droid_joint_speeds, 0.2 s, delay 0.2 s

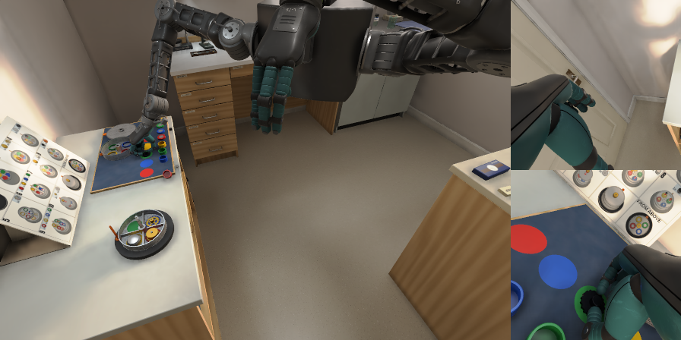R joints 47 110 -99 116 9 -26 103, 296 -599 871, 1 -1 -100, 85 -53 2, 10, tips 17 29 106, 18 65 108, 6 43 74, -10 40 66. L joints 113 34 -78 102 80 -96 66, 520 81 1338, 0 0 -100, -100 0 0, 96, tips 15 12 123, 21 -106 124, 4 -106 125, -13 -107 122. Torso joints 413. Base. Camera 872 220 1537, -66 -34 -67, -42 91 -4

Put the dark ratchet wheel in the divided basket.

[0.00, 0.00, 0.00, 0.00, 0.00, 0.00, 0.00, 0.97, 0.000, 0.013, 0.000, 0.000, -0.012, 0.000, 0.000, 0.000, 0.000, 0.000, 0.000, 0.000, 0.00, 0.00, 0.00, 0.00, 0.00, 0.00, 0.00, 0.00, 0.000, 0.000, 0.000, 0.000, 0.000, 0.000, 0.000, 0.000, 0.000, 0.000, 0.000, 0.000, 0.000, 0.000, 0.000, 0.00]
